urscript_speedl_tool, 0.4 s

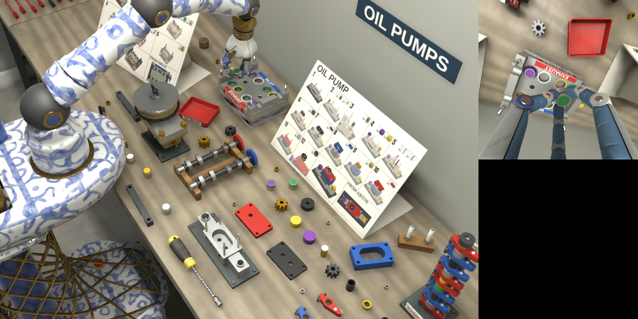R 5 1083 1331, -8 99 8, -50 -11 86, 19, tips 0 -8 147, 18 12 148, -19 12 147. Base. Camera 1236, 0 74 67, 100 -1 0

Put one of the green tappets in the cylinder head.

speedl(in_tool([-0.027, 0.111, 0.088, 0.00, 0.01, -0.07]), a=5)
rq_move(248)
set_thumb([0.000, 0.000, 0.000])
set_index([0.000, 0.000, 0.000])
set_middle([0.000, 0.000, 0.000])
set_base([0.000, 0.000, 0.000])
